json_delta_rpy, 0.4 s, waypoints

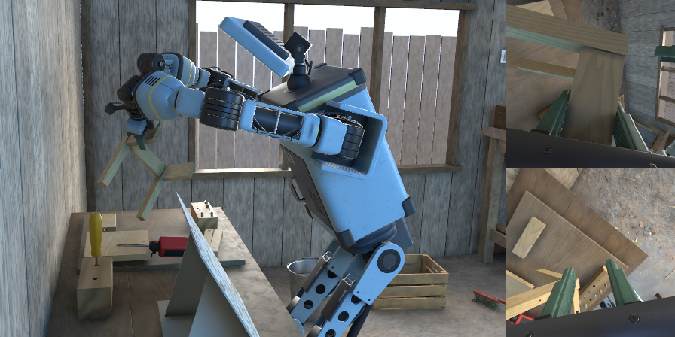R 518 -311 1103, -1 0 -100, -62 -78 1, 40. L 546 -87 1099, -19 -65 -73, -44 -61 66, 50. Base. Camera 632 1763 1405, -21 -95 -21, -98 21 2

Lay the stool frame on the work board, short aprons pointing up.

{"right": {"position": {"x": 0.0, "y": 0.4, "z": 0.0}}, "left": {"position": {"x": 17.5, "y": 4.2, "z": -10.3}, "rotation": {"roll": 3.1, "pitch": 15.1, "yaw": 20.0}, "grip": 0.35}, "base": {"forward": 0.0, "left": 0.1, "turn_left": 0.0}}
